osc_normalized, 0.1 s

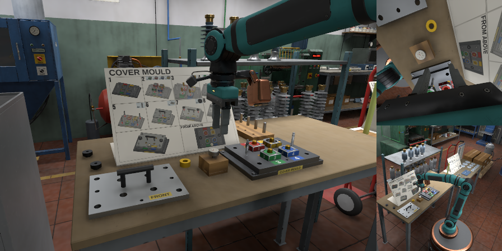R 530 -42 109, 0 -1 -100, 93 -37 0, 45. Base. Camera 81 434 315, 75 -60 -30, -62 -78 1

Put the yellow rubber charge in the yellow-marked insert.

[0.044, 0.108, -0.038, 0.000, -0.001, 0.100, 0.17, 0.000, 0.000, 0.000]
